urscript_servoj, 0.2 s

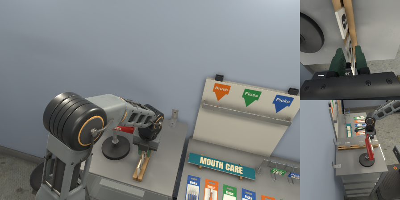R joints 23 15 118 6 49 -23, 417 -138 83, 0 8 -100, -6 -99 -8, 24. Torso joints 494. Camera -120 -255 805, 75 15 -64, 22 -97 3
servoj([0.4039, 0.2597, 2.0538, 0.0960, 0.8599, -0.4031])
rq_move(191)
set_torso([0.494])

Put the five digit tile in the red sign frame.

servoj([0.4028, 0.2812, 2.0643, 0.0993, 0.8265, -0.4063])
